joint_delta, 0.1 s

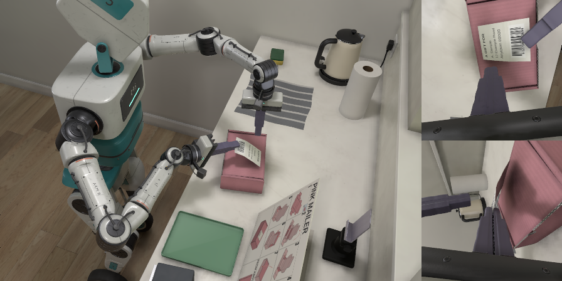R joints 62 49 -79 129 10 -38 166, 505 1 140, 69 67 -27, -34 -3 -94, 0. L joints 105 6 -90 52 99 -99 -39, 576 53 177, 4 1 -100, -100 -8 -4, 0. Torso joints 392. Base. Camera 586 -985 1179, -12 68 -72, 98 21 4

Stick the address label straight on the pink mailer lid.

R495502501500496502500499 L500500500500500500500501
